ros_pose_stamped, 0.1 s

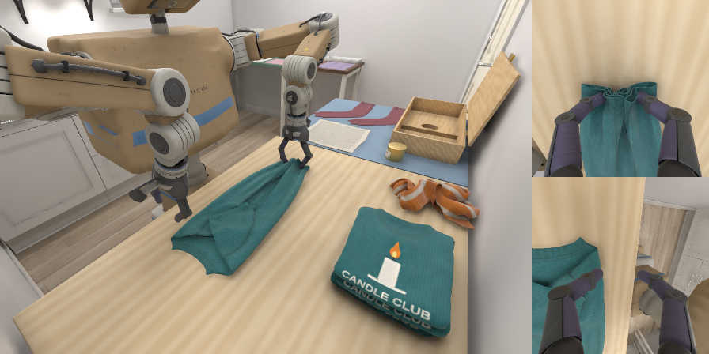R 205 -211 77, -41 0 -91, -91 0 41, 50, tips 0 -34 146, 0 33 147. L 309 217 18, 0 0 -100, 100 0 0, 43, tips 0 31 145, 0 -30 146. Base. Camera 651 -436 468, -48 67 -57, 82 57 -1
right_pose: {position: {x: 0.2051, y: -0.2113, z: 0.0769}, orientation: {x: 0.692, y: -0.691, z: -0.147, w: 0.148}}
right_gripper: {position: 0.0504}
right_thumb: {thumb_x: 0.0000, thumb_y: -0.0339, thumb_z: 0.1459}
right_index: {index_x: 0.0000, index_y: 0.0330, index_z: 0.1467}
left_pose: {position: {x: 0.3093, y: 0.2168, z: 0.0180}, orientation: {x: 0.706, y: 0.708, z: -0.001, w: 0.001}}
left_gripper: {position: 0.0434}
left_thumb: {thumb_x: 0.0000, thumb_y: 0.0305, thumb_z: 0.1455}
left_index: {index_x: 0.0000, index_y: -0.0295, index_z: 0.1458}
base: {forward: 0.0000, left: 0.0000, turn_left: 0.000}

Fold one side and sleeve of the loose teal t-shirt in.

right_pose: {position: {x: 0.2053, y: -0.2112, z: 0.0768}, orientation: {x: 0.692, y: -0.691, z: -0.147, w: 0.147}}
right_gripper: {position: 0.0501}
right_thumb: {thumb_x: 0.0000, thumb_y: -0.0340, thumb_z: 0.1458}
right_index: {index_x: 0.0000, index_y: 0.0329, index_z: 0.1468}
left_pose: {position: {x: 0.3090, y: 0.2171, z: 0.0162}, orientation: {x: 0.706, y: 0.708, z: -0.001, w: 0.000}}
left_gripper: {position: 0.0570}
left_thumb: {thumb_x: 0.0000, thumb_y: 0.0375, thumb_z: 0.1465}
left_index: {index_x: 0.0000, index_y: -0.0370, index_z: 0.1468}
base: {forward: 0.0002, left: 0.0000, turn_left: 0.000}
